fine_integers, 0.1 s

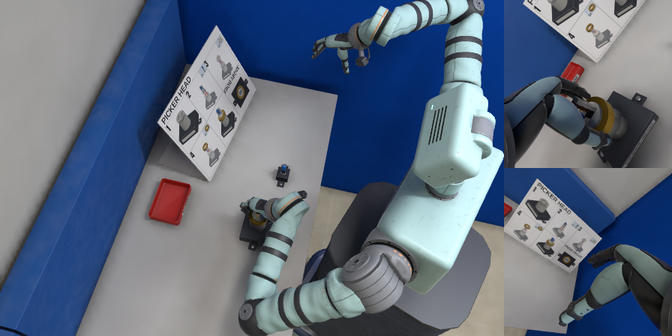R 406 -246 423, 0 0 -100, 100 0 0, 81, tips 13 -10 103, 18 89 104, 3 90 105. L 388 112 97, 1 1 -100, -100 -8 -1, 63, tips 12 -1 104, 18 -77 105, 3 -77 105. Base. Camera 117 615 1397, 25 -42 -87, -83 -56 3
40571,-24633,42268,22212,22215,38,8060,1259,-1035,10330,1784,8898,10428,338,8962,10528,38782,11206,9663,-22980,21260,29,6312,1230,-148,10436,1759,-7727,10523,316,-7712,10536,0,0,0

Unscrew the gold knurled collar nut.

40555,-24598,42275,22207,22208,23,8060,1258,-1031,10331,1785,8896,10429,337,8961,10529,38790,11224,9754,-17310,26235,-43,6300,1212,-103,10437,1760,-7785,10521,314,-7773,10537,2,3,-2
